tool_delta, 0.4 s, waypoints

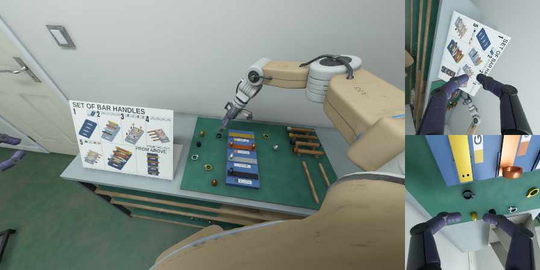R 93 521 506, -39 92 -1, -31 -14 -94, 36, tips 0 -27 130, 0 25 131. L -438 279 202, 22 67 71, -34 -64 70, 14, tips 0 16 146, 0 -15 147. Base. Head -26 49. Camera 1410, 0 75 66, 100 0 0

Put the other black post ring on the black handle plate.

R508491539499520444499i500500500 L500500500500500500499t500500500i500500500 B500500500
